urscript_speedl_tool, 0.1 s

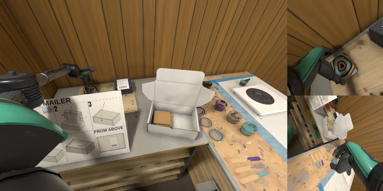R 455 310 82, 18 97 17, -65 -1 76, 25, tips 15 27 124, 21 67 125, 4 66 125, -13 67 122, -27 69 109. L -387 517 681, 0 100 2, 16 2 -99, 96, tips 15 13 123, 21 -106 124, 4 -106 126, -13 -107 122, -28 -105 102. Base. Head 29 40. Camera 603, -1 67 74, 100 2 0

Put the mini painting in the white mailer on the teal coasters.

speedl(in_tool([0.000, 0.000, 0.000, 0.00, 0.00, 0.00]), a=5) # right
rq_move(188) # right
set_thumb([0.000, 0.000, 0.000]) # right
set_index([0.000, 0.000, 0.000]) # right
set_middle([0.000, 0.000, 0.000]) # right
set_ring([0.000, 0.000, 0.000]) # right
set_little([0.000, 0.000, 0.000]) # right
speedl(in_tool([0.000, 0.000, 0.000, 0.00, 0.00, 0.00]), a=5) # left
rq_move(0) # left
set_thumb([0.000, 0.000, 0.000]) # left
set_index([0.000, 0.000, 0.000]) # left
set_middle([0.000, 0.000, 0.000]) # left
set_ring([0.000, 0.000, 0.000]) # left
set_little([0.000, 0.000, 0.000]) # left
set_base([0.000, 0.000, 0.00])
set_head([0.00, 0.00])
